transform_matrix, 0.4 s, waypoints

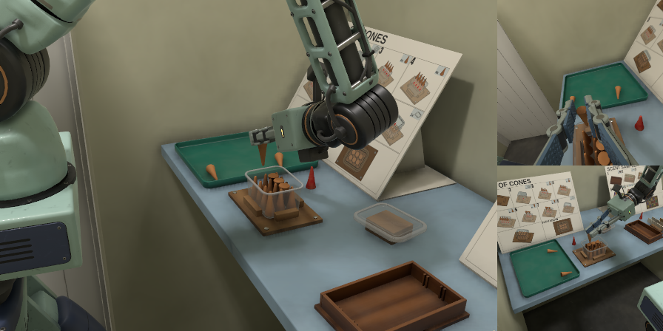R 420 140 136, -14 90 -42, 99 15 0, 19. Camera 128 -667 476, 28 86 -42, 95 -31 0
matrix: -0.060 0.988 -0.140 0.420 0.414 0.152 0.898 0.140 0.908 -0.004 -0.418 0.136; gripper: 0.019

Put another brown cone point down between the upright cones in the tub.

matrix: -0.049 0.986 -0.157 0.418 0.331 0.165 0.929 0.128 0.942 -0.006 -0.334 0.128; gripper: 0.017
